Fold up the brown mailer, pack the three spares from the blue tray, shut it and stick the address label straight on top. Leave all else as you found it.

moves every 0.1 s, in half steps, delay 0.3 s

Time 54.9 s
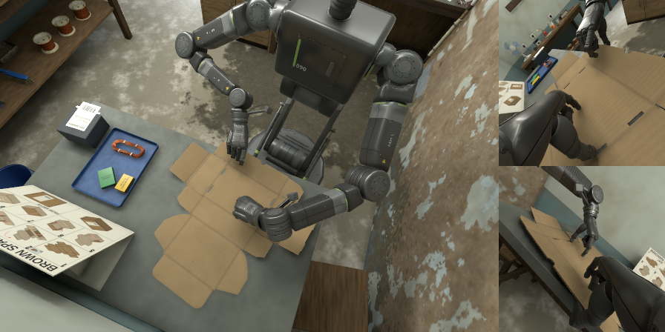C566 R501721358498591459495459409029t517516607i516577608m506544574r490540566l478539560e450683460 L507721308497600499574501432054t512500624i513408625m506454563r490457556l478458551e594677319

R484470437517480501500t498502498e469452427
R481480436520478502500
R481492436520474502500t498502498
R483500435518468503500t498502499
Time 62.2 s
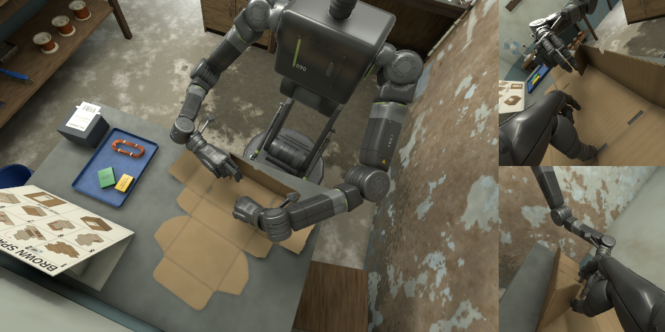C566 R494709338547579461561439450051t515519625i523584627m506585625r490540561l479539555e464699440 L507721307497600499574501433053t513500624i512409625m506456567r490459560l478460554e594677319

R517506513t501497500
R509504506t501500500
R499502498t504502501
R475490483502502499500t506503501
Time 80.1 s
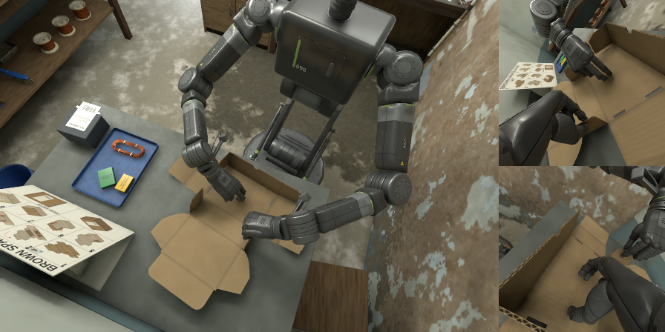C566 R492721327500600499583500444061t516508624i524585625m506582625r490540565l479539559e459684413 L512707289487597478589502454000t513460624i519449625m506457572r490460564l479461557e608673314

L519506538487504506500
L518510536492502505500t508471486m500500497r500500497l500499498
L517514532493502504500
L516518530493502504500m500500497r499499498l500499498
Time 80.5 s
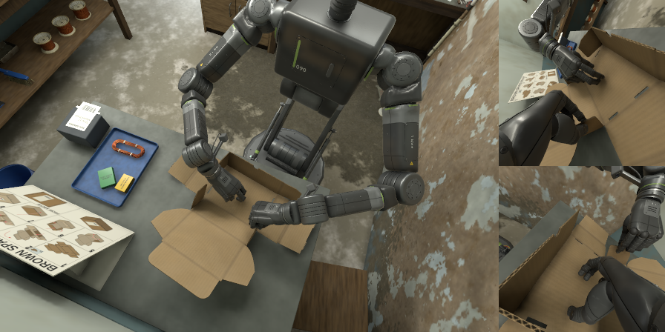C566 R492721327500600499583500444061t516508624i525585625m506582625r490540565l479539559e459684413 L516706295478591465587502450000t512460624i517449625m506457568r491460560l479461555e619676316

L515522528495500503500
L512520523496500500500
Lt508472486m500499499r500499499l500499499
hold
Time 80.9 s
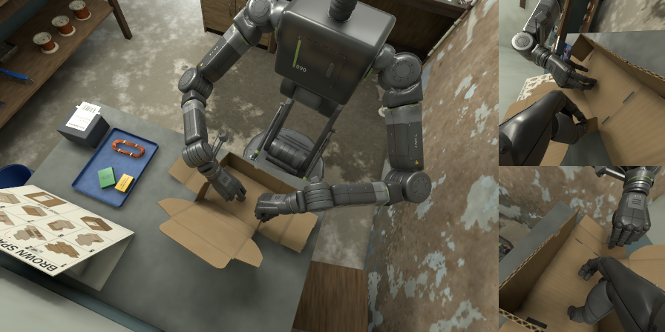C566 R492721327500600499583500444061t516508624i525585625m506583625r490540565l479539559e459684413 L519708301474587459586502449000t513460624i517448625m506457565r490459558l479460553e626679319

hold
L500506504498500501500t508472486m500499500r500498499
L501508506495500503500
L503510508492500505500
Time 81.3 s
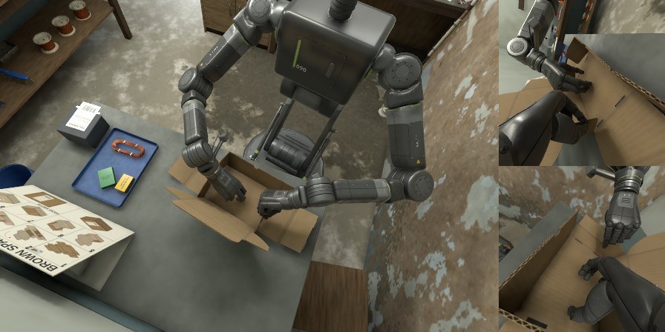C566 R492721327500600499583500444061t516508624i525585625m506583625r490540565l479539559e459684413 L521710303473586457586502449000t513460623i517448625m506456563r490458556l478458551e628680320

L503510508490502504500
L504510510490502504500
L503510508493500504500
L501508506497500502500
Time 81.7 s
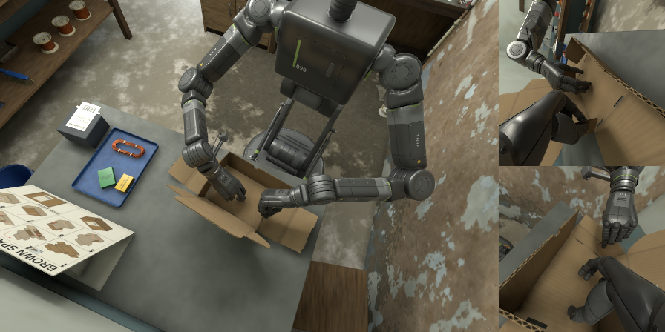C566 R492721327500600499583500444061t516508624i525585625m506583625r490540565l479539559e459684413 L521711304470583452586502450000t513460623i517448625m506455563r490457556l478458551e630681322

hold
hold
L500506504497500499500
L501508506494500501500
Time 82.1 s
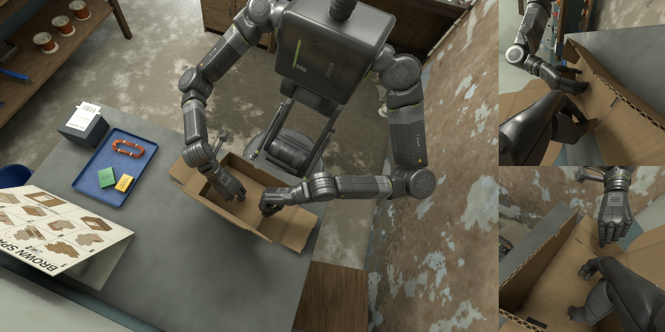C566 R492721327500600499583500444061t516508624i525585625m506583625r490540565l479539559e459684413 L521712305467579448586502449000t514460623i517448625m506455563r490457556l478458551e633682323

L503510508493500504500
L503512508492500505500t509472486
L503512508490500504500
L503510508492500503500
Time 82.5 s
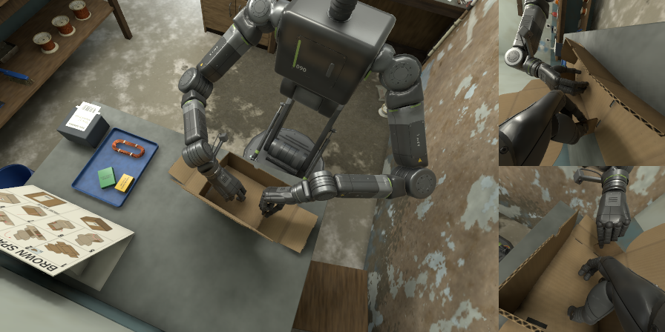C566 R492721327500600499583500444061t516508624i525585625m506583625r490540565l479539559e459684413 L522713305466577446586502449000t514460623i517448625m506455563r490457556l478458551e633683324

hold
hold
L498504504500500500500
hold
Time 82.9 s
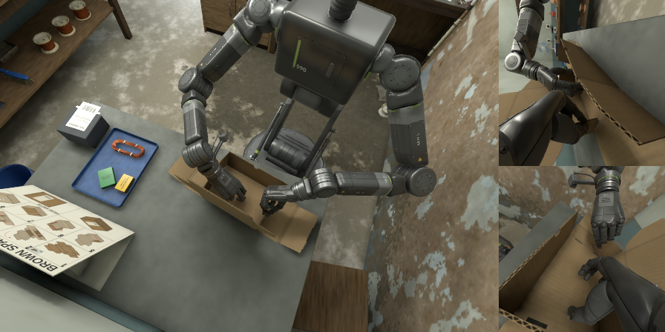C566 R492721327500600499583500444061t516508624i525585625m506583625r490540565l479539559e459684413 L522714306463572441586502449000t514460624i517448625m506455563r490457556l478458551e636685326

hold
hold
R496498505
R497464507t499502500m500502500
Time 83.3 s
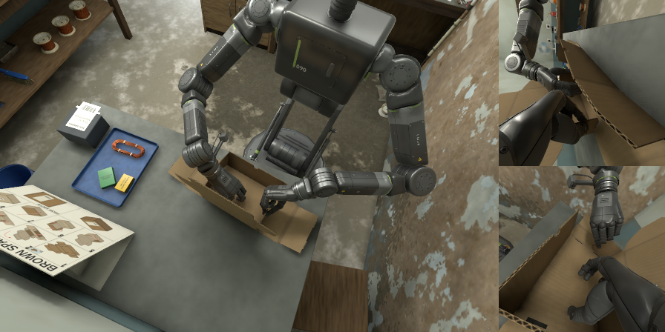C566 R492721327500600499583500444061t516508624i525585625m506583625r490540565l479539559e459684413 L522714306463571440586502449000t514460624i517448625m506455563r490457556l478458551e636686327

R497426507t500499500i499501500m500503500
R499402510t500495500i500505500m500505500r500500501
R493394516t500493500i500507500m500506500
R481396523498502497500t500494500m500505500
R453424538487508482500
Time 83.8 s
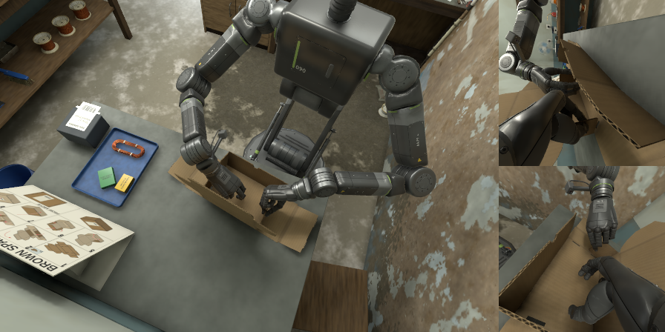C566 R492714327500600500583500444060t515510624i524584625m506585625r490540565l479539559e457681412 L522714306463571440586503449000t514460623i517448625m506455563r490457556l478458551e636686327

R426456555477512467500
R407482567473514460500 L501504502501500497500
R399492568470514460500
R397502569469510458500
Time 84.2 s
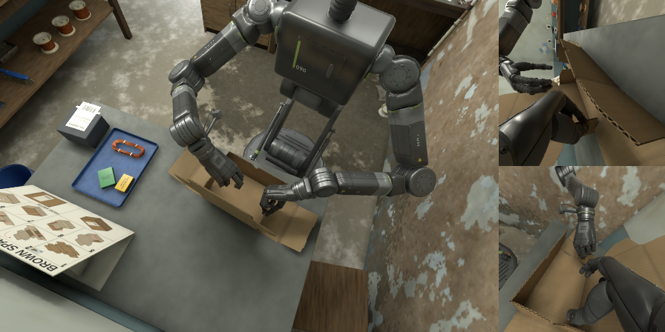C566 R487694332504600496581494442073t515503624i524591625m506591625r490540566l479539559e451676416 L522714306462571441586503449000t514460623i517448625m506455563r490457556l478458551e636686327

R399510568467506459500
R400520562466502460500
R404530557467502462500
R414548544480500475500
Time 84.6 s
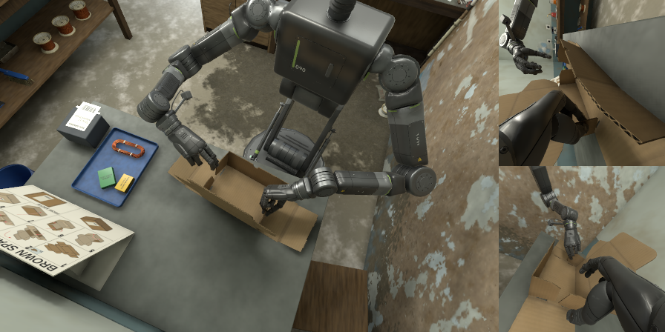C566 R469691345530592474570460440074t515503624i524591625m506591625r490540566l479539559e448682440 L522713306463571440586502449000t514460623i517448625m506455563r490457556l478458551e636685327

R427564531492500491500
R455568514e500498481 L501506497
R478566507e502502485
R494542501
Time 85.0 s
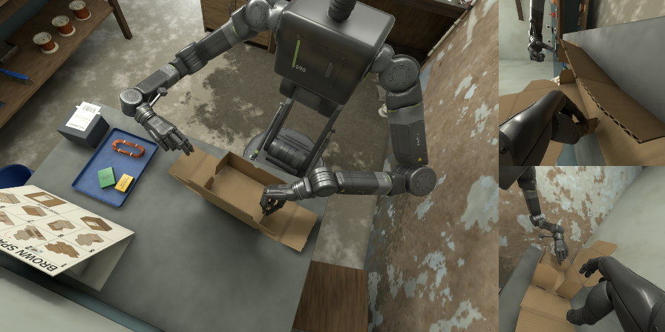C566 R450697356551574456556433451074t515503624i524591625m506591625r490540566l479539559e452687448 L522713307463571440586502449000t514460623i517448625m506455563r490457556l478458551e636685327

R500516500 Lt510472486
hold
hold
hold
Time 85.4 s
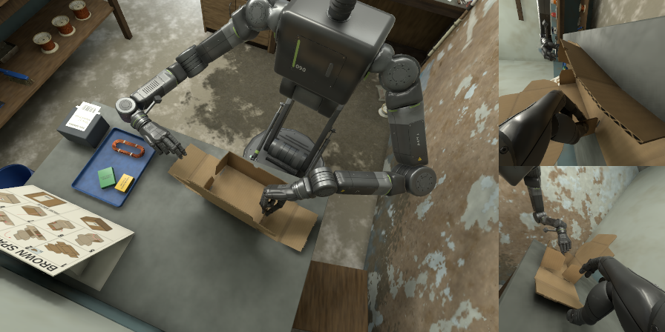C566 R443709358551573456555432452074t515503624i524591625m506591625r490540566l479539559e452688445 L522714307463571441586502449000t515460623i517448625m506455563r490457556l478458551e636685327

hold
hold
R504496502
hold
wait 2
